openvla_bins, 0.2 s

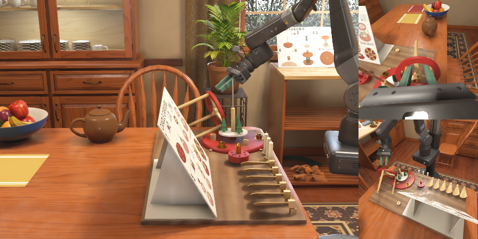R 167 -127 1812, -76 64 -5, -30 -28 91, 32. Base. Camera 1382, -1 -96 -29

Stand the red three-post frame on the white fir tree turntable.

135 149 133 118 119 162 74 128 128 128
